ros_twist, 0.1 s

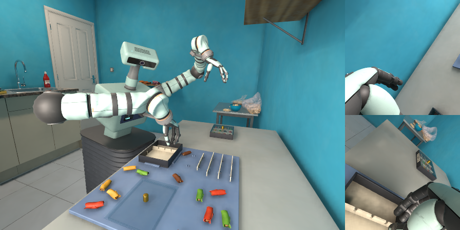R 510 -140 62, -1 0 -100, 13 99 0, 13, tips 12 27 105, 18 52 106, 3 52 106. L 561 159 302, 0 0 -100, -100 0 0, 81, tips 13 10 103, 18 -89 104, 3 -90 105. Camera 868 -657 329, -55 80 -24, 82 57 2

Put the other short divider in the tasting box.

right_twist: {linear: {x: 0.081, y: 0.008, z: 0.001}, angular: {x: -0.05, y: -0.03, z: -0.68}}
right_gripper: {position: 0.013}
right_thumb: {thumb_x: 0.000, thumb_y: 0.000, thumb_z: 0.000}
right_index: {index_x: 0.000, index_y: 0.000, index_z: 0.000}
right_middle: {middle_x: 0.000, middle_y: 0.000, middle_z: 0.000}
left_twist: {linear: {x: 0.000, y: 0.000, z: 0.000}, angular: {x: 0.00, y: 0.00, z: 0.00}}
left_gripper: {position: 0.081}
left_thumb: {thumb_x: 0.000, thumb_y: 0.000, thumb_z: 0.000}
left_index: {index_x: 0.000, index_y: 0.000, index_z: 0.000}
left_middle: {middle_x: 0.000, middle_y: 0.000, middle_z: 0.000}
